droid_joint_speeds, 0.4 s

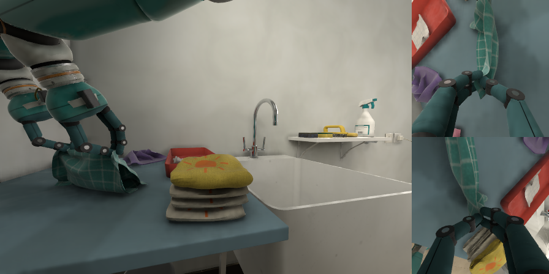R joints 131 -7 -86 40 84 -93 99, 519 195 112, 43 -25 -87, 79 -36 49, 0, tips 0 -5 143, 12 7 146, -12 6 147. L joints 136 25 137 76 -102 -86 -90, 587 350 113, 20 -45 -87, -83 39 -39, 0, tips 0 6 144, 12 -4 145, -12 -5 147. Torso joints 434. Base. Head -3 3. Camera 194 -5 159, 100 -5 -5, -5 -100 0

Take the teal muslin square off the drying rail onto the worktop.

[-0.05, -0.06, 0.04, 0.12, 0.00, -0.02, 0.17, 1.00, 0.000, 0.000, 0.000, 0.000, 0.000, 0.000, 0.000, 0.000, 0.000, -0.02, -0.02, -0.04, 0.25, -0.01, 0.04, -0.21, 1.00, 0.000, 0.000, 0.000, 0.000, 0.000, 0.000, 0.000, 0.000, 0.000, 0.000, 0.000, 0.000, 0.000, 0.00, 0.00]
